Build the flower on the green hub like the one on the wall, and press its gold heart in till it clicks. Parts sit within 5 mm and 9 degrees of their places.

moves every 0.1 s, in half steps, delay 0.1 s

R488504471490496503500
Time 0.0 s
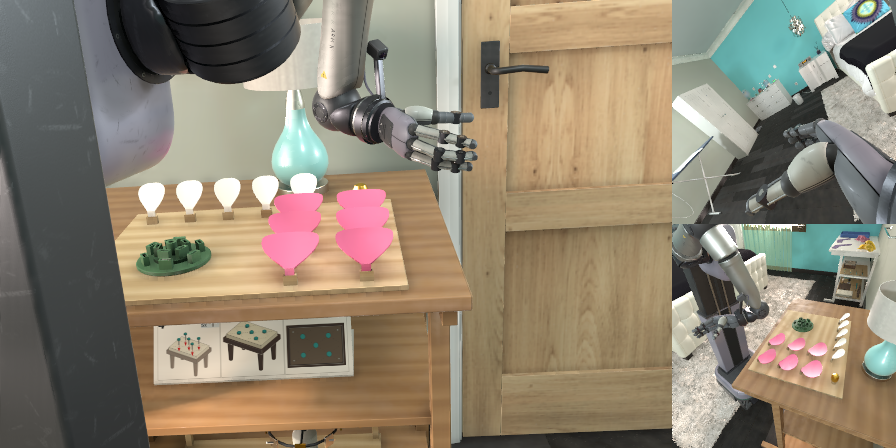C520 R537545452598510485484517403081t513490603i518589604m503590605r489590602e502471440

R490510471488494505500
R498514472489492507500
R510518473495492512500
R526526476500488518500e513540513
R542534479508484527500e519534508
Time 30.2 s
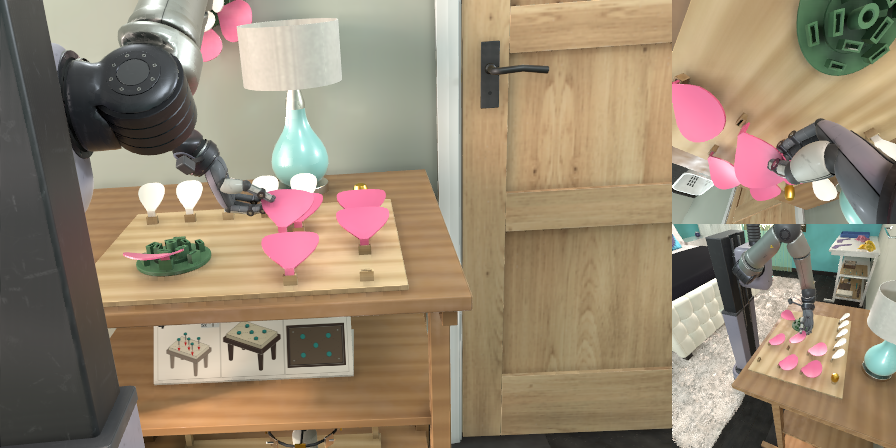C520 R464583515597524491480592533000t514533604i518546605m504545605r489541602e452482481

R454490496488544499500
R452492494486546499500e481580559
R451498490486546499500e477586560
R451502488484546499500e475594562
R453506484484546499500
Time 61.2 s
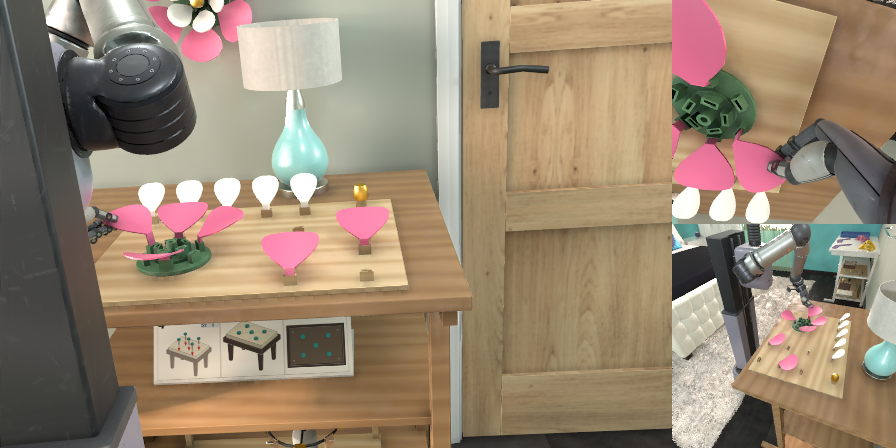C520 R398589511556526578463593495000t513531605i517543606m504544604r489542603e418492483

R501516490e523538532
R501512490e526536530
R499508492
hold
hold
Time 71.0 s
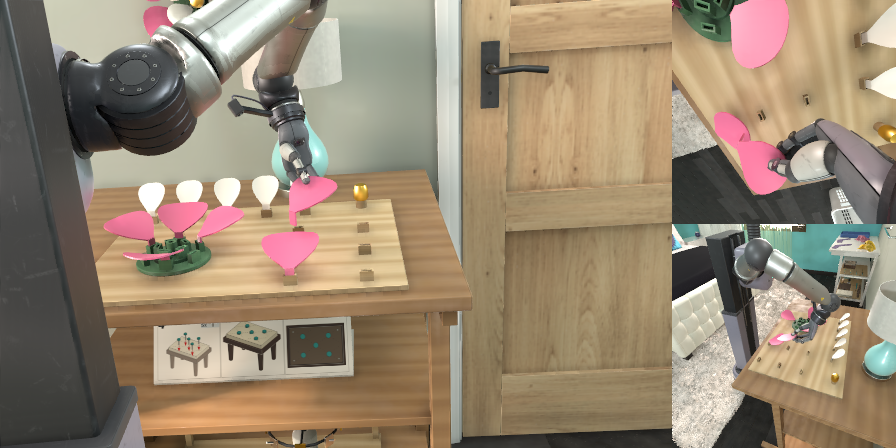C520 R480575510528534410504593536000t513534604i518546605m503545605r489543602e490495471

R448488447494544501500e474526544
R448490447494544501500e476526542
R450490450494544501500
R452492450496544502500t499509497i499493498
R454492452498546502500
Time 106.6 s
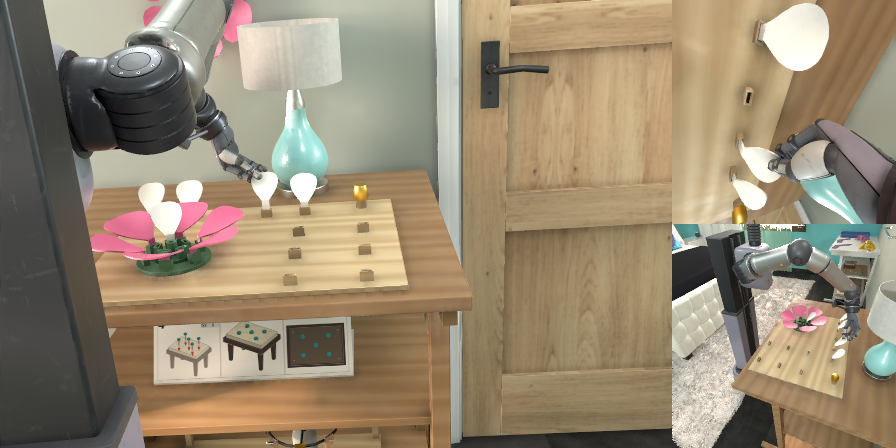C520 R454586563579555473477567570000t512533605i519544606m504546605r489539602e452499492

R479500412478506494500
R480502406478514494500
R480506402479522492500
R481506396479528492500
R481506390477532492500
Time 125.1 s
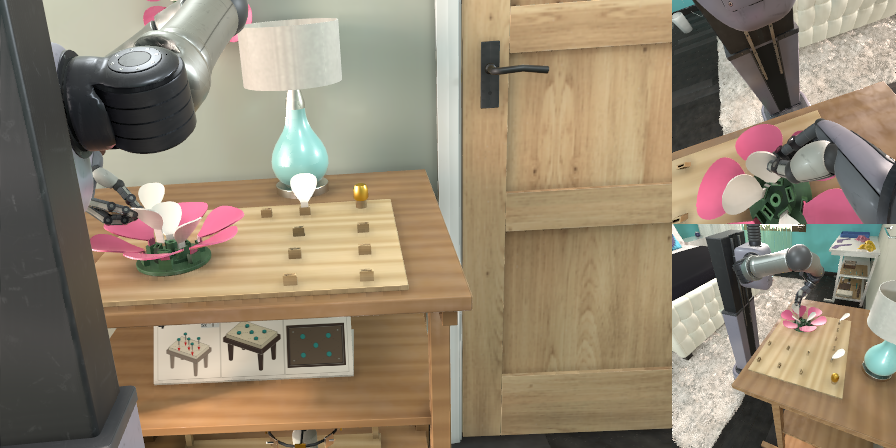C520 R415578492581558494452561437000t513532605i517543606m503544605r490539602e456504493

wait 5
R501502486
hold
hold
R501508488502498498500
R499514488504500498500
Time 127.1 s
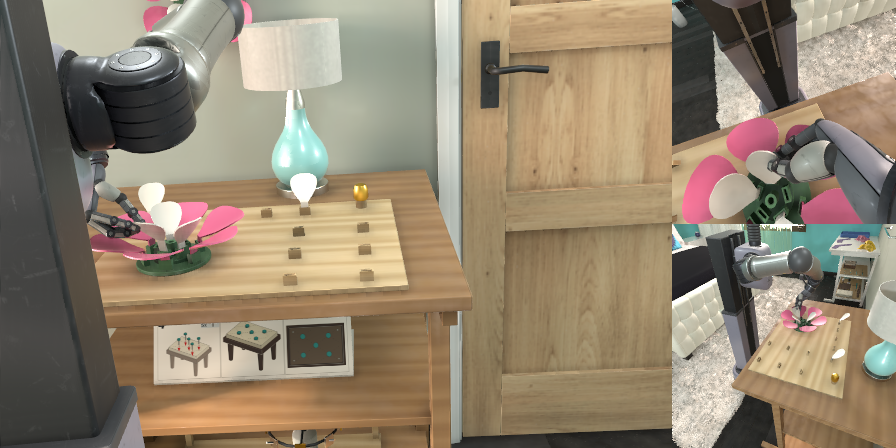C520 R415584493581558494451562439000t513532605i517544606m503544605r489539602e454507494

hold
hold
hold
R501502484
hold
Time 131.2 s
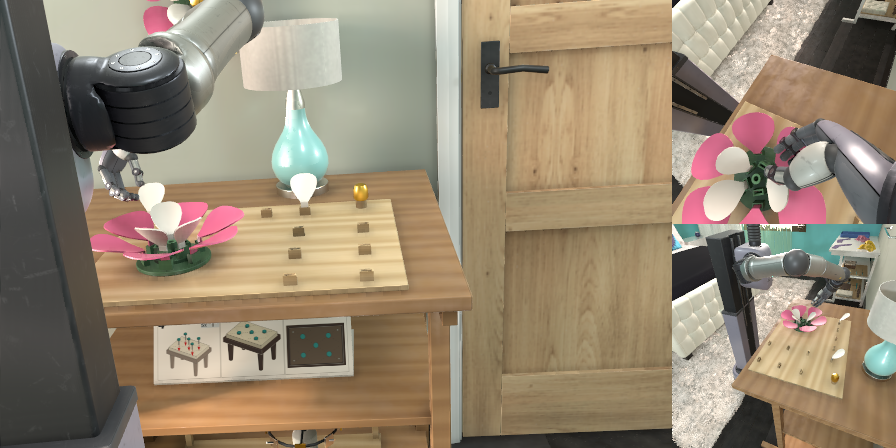C520 R409575517549559436423564500017t513524605i518555605m503554605r489555602e462507493

R501512486493530493500
R499514484491530493500
R498516482491528493500
R496520478489528493500
R492520473489526493500e454562526
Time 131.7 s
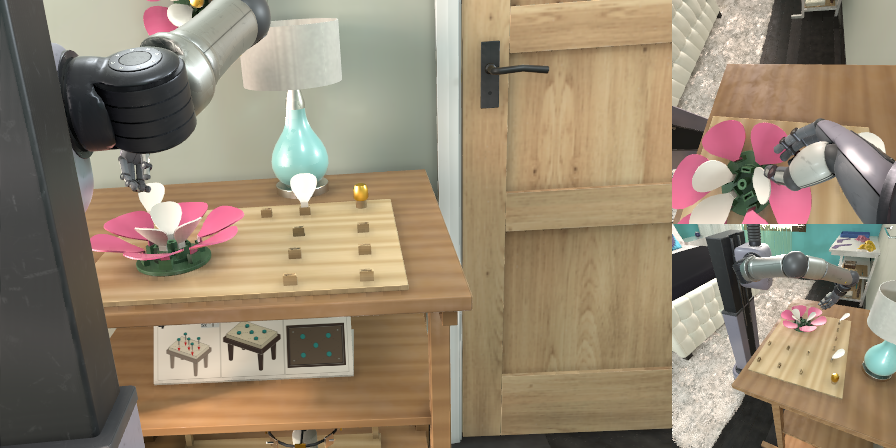C520 R410575528525559424429565527017t513524605i518555605m503554605r489555602e464508492

R489522469487526493500
R487524465487524493500
R483526460485524493500
R480528454485522493500
R476530450483522493500
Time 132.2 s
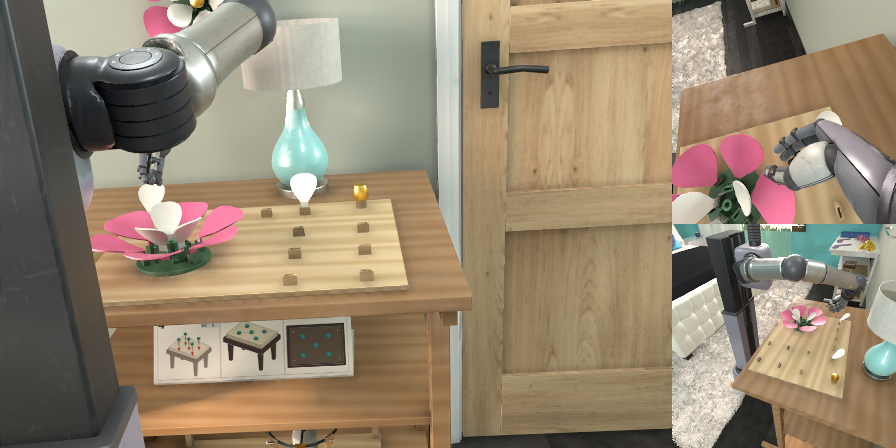C520 R411575539498560420444566550017t513524605i518555605m503554605r489555602e466510493

R474532448483522493500
R471536445483522493500
R467538441483522493500
R465540437481522492500
R461540435481522492500e441568531
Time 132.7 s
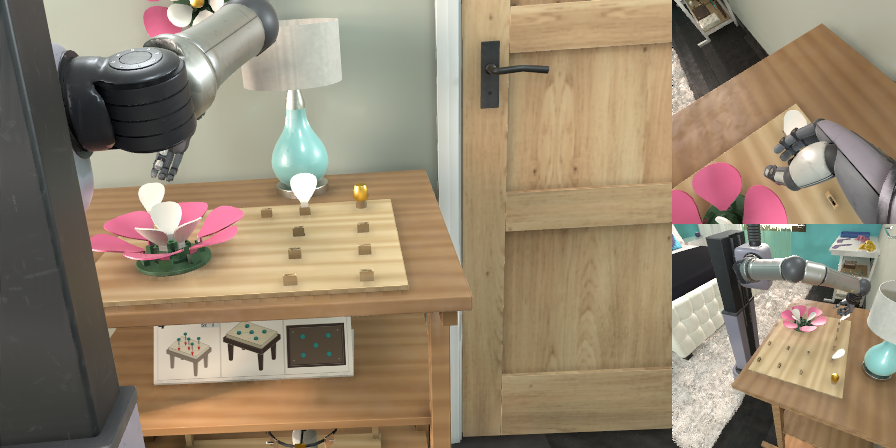C520 R411577550472560425466567566017t513524605i518555605m503554605r489555602e467511492

R460542432481522492500e441566531
R458546430479522492500
R456548428478522494500
R454550426478522494500
R452552422480522494500
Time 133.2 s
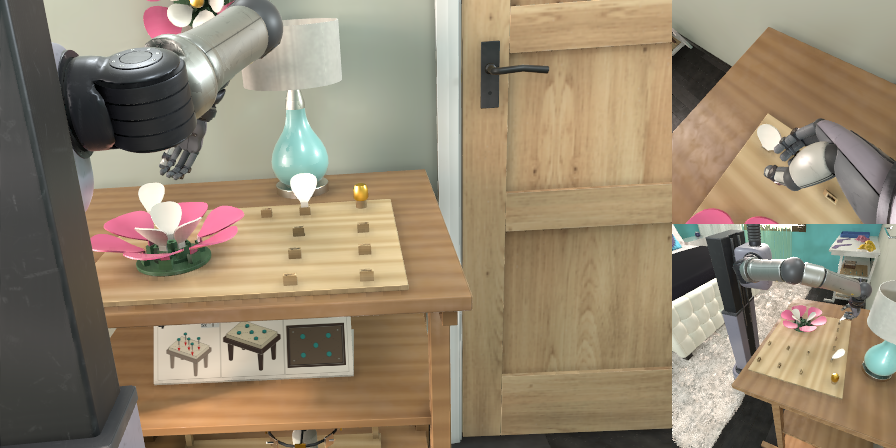C520 R412579559448560439493568573017t513524605i518555605m503554605r489555602e468511492

R451554420480520494500
R451554416480516494500
R449556413478512494500
R450556407478506494500
R448556401478500496500
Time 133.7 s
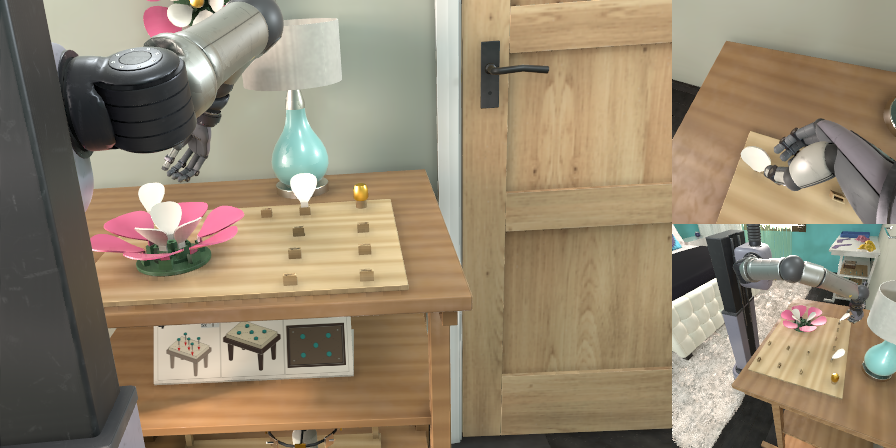C520 R412582565434561456515568572017t513524605i518555605m503554605r489555602e468510492

R448556397480494496500
R447554393
R447552391
R447546391478478498500
R449544389
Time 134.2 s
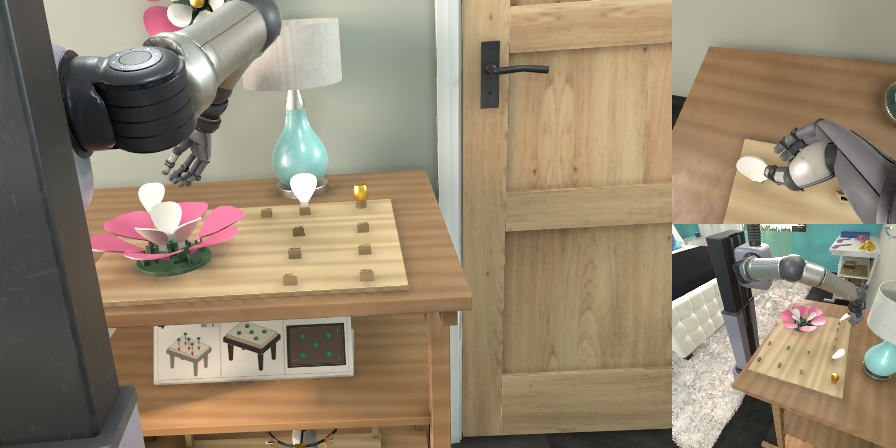C520 R411584567431561462521568571017t513524605i518555605m503554605r489555602e468510492

hold
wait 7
R444546385480478498500
R438552382
R432558380
R430560380
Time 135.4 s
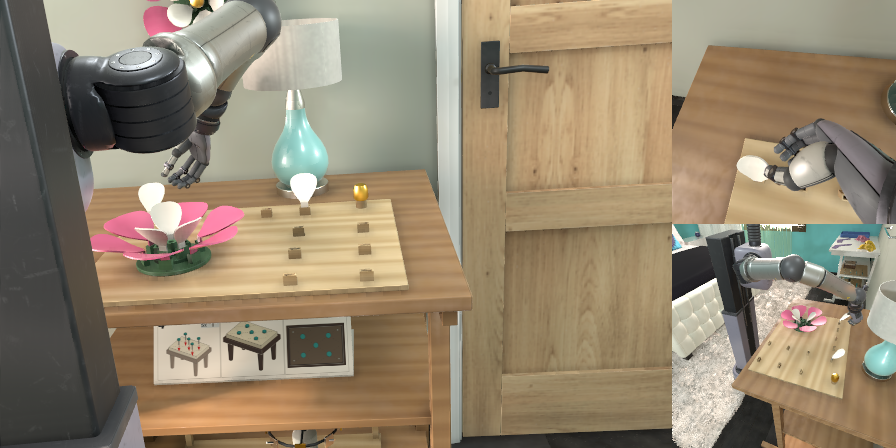C520 R411585566431561462521568570017t513524605i518555605m503554605r489555602e468510492

R432558382482478498500
R438554384
hold
hold
hold
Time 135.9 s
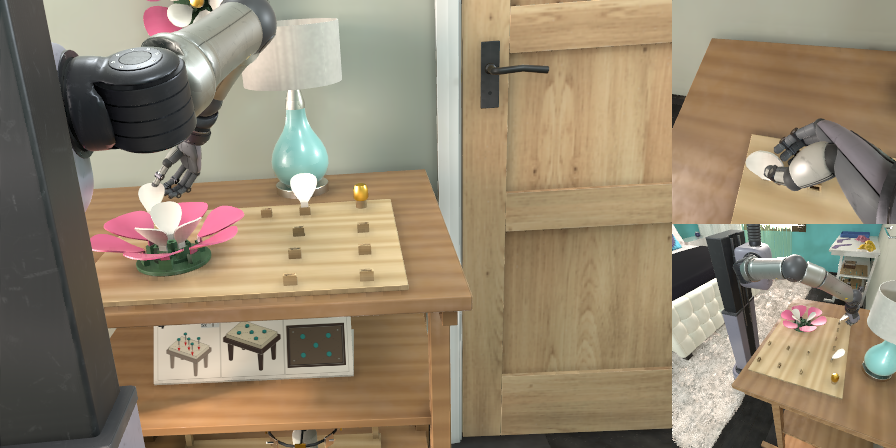C520 R406589563431561462521567571017t513524605i518555605m503554605r489555602e466510493

R457536396480480498500t500506500i500496500m500497501r500496500
Rt500507500i500495500m500496501r500495500
Ri500495500m500495500r500495500
Rt500506500i500495500m500494500r500495500
Rt500506500i500495500m500494500r500495500
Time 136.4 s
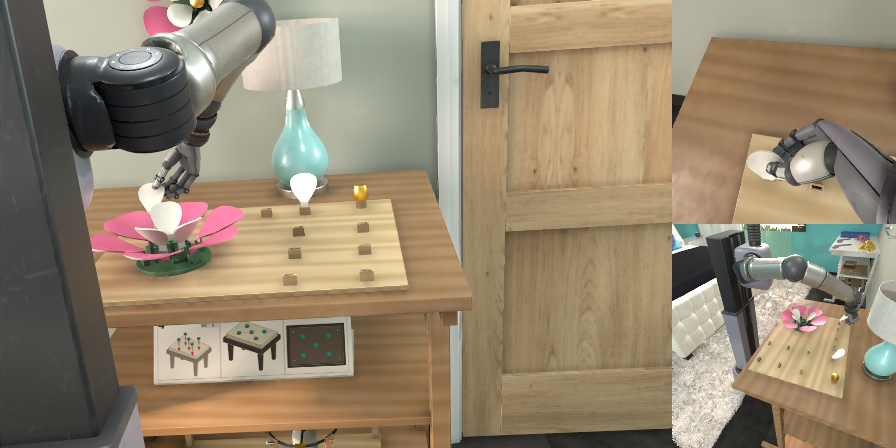C520 R406589563431561462521568570006t513531605i518550605m503550605r489550602e466510493

Rt500506500i500495500m500495500r500495500
R459534396t500501499i500494499m500495499r500495500
R459528396t500507498i500498499m500498499r500494500
R459518396t501512496i500497498m500498498
R459504396482478496500t501513495
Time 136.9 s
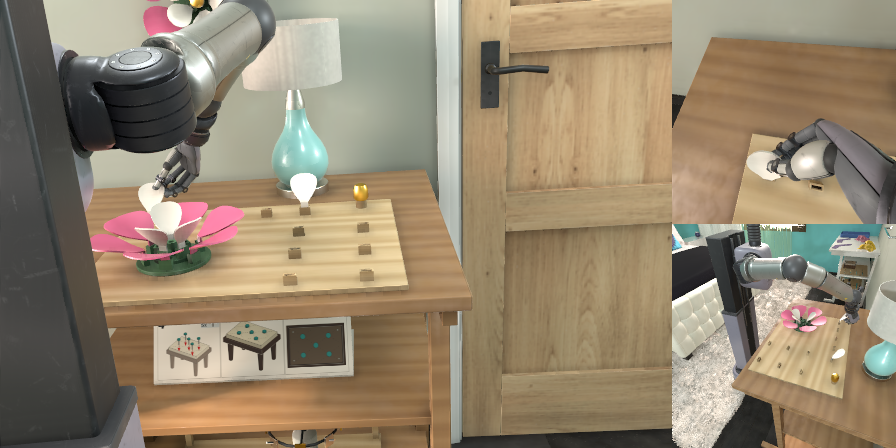C520 R406589563431561462521568570000t513532605i518545605m503545606r489542603e466510493

R459494394482476496500t501511496i499496498m500497498r501497499
R455490388482468496500i499494498
R454492382482460498500t500509497e460548525
R451494373482452498500
R453496368484446499500
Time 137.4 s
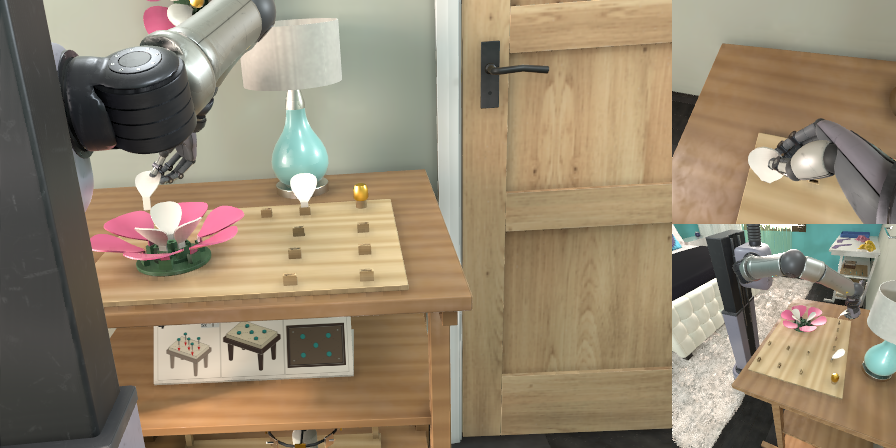C520 R405581561433562458517567572000t513535605i518547606m503545605r490540602e467506491

R452496359486440499500
R452496351486434497500
R457498348486432497500
R463498346488430497500
R469500347488430499500
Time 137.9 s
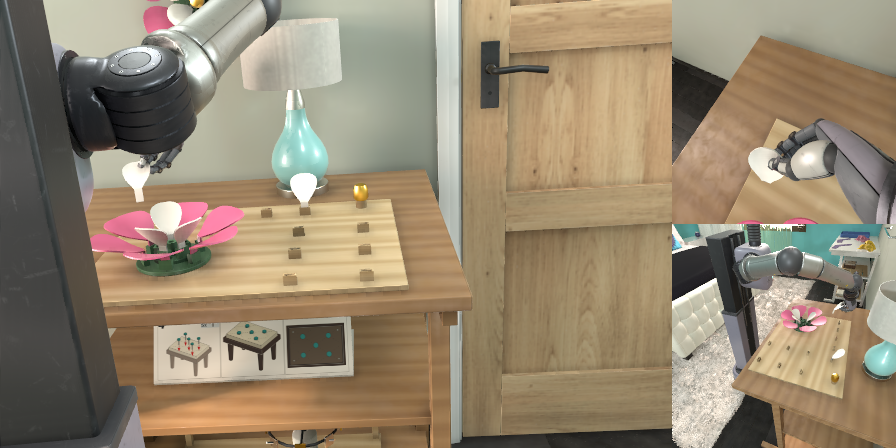C520 R403574551447562442496566575000t513534605i518547606m503545605r490540602e469502489

R473502347488430499500
R477504349490432499500
R482506352490432499500
R488508354492434499500e472540528
R492510359492434499500e469540530
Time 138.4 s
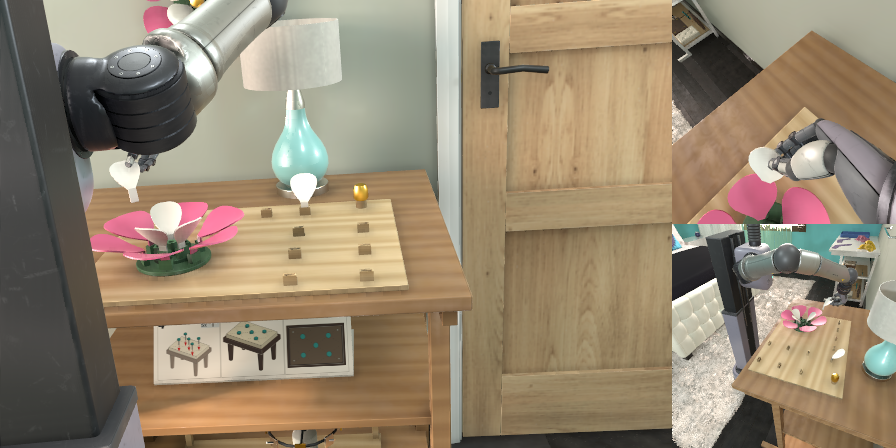C520 R402570536470563428469565570000t513534605i517547605m503545605r490540602e472501487

R495512365492434499500e469544532
R499514369492434497500
R501516376492434497500
R504518382494436499500
R507520388494436499500
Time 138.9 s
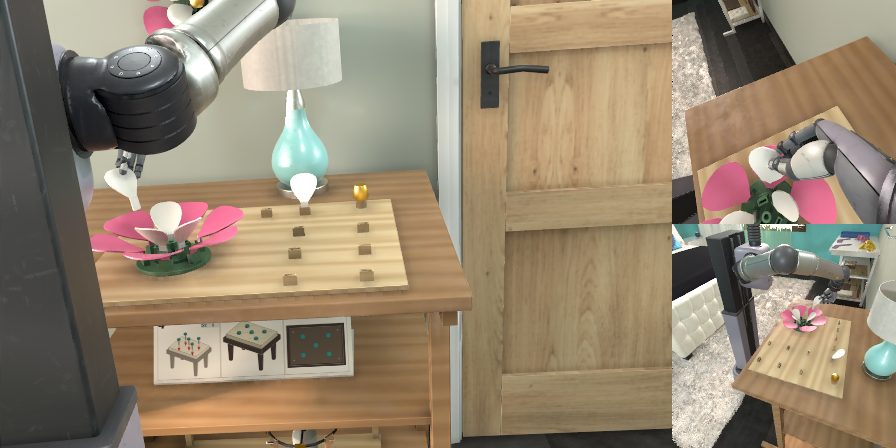C520 R404570522496564423446564555000t513534605i517547605m503545605r490540602e475501486

R511524395494438501500t499509497r500500499
R512526403494440499500
R511528413494442499500
R511530423494448499500
R508532430494452499500
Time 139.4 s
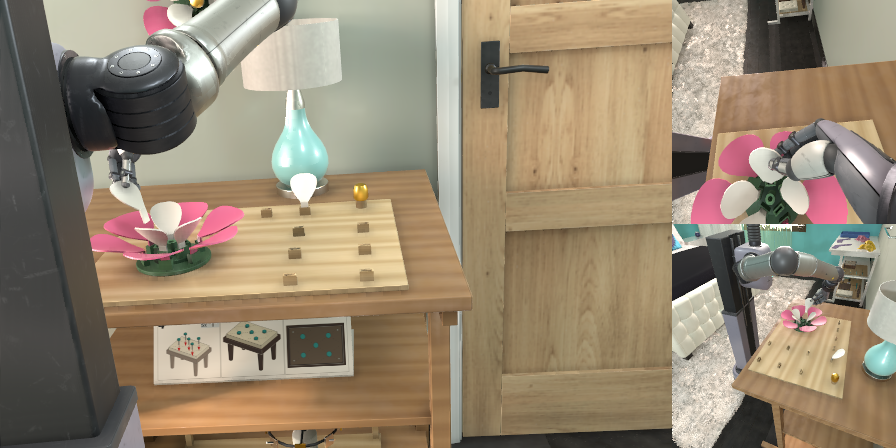C520 R407573512520564426430562535000t513534605i517546605m503545605r490541602e474503487

R507532438494460499500
R507530444494468499500
R504526450494476498500
R502520454
hold
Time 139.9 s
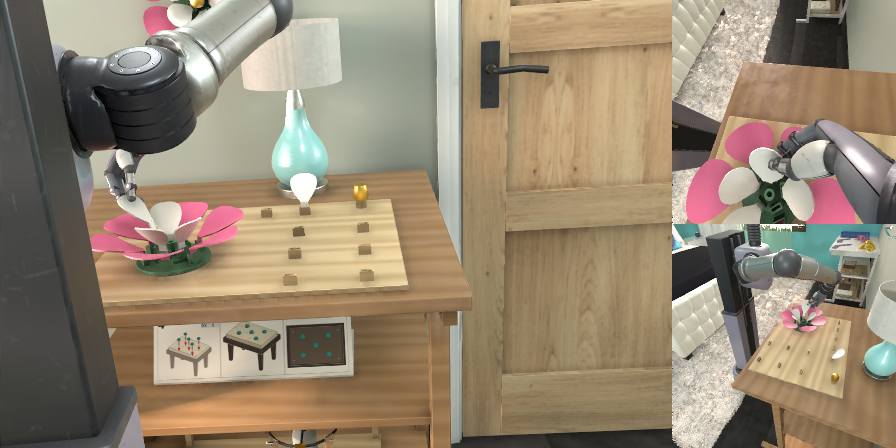C520 R409578509532565431424561523000t513534605i517546605m503545605r490541602e473505488

R500510456
hold
hold
hold
hold
Rt499509497m501498500r500501500
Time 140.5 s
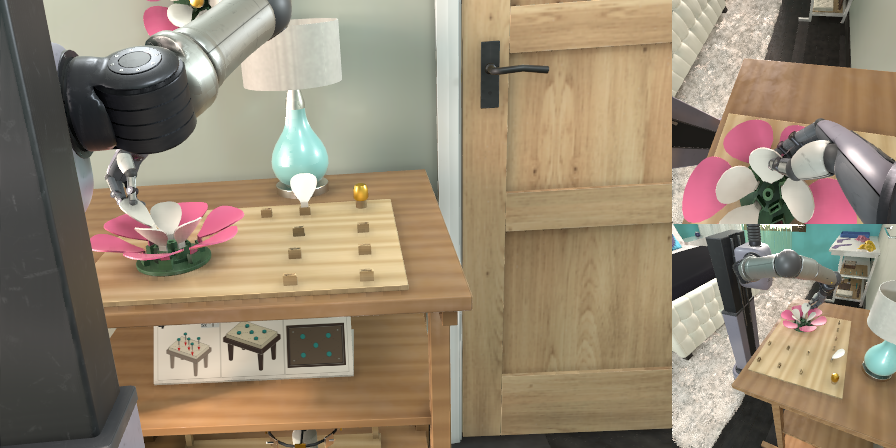C520 R409579509533565431425562522000t513534605i517546605m503545605r490541602e472505488

R498504456
hold
hold
hold
R502506456493482507500
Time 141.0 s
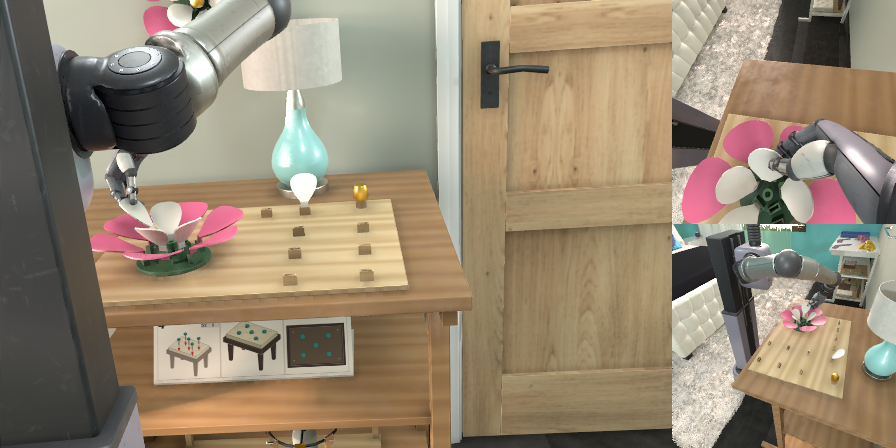C520 R409579509533565431425562522000t512535605i517546605m504546606r490542602e472505488

R502506456493478517500
R502510456491478517500
R500514454e474556528
R498516452
R498516452
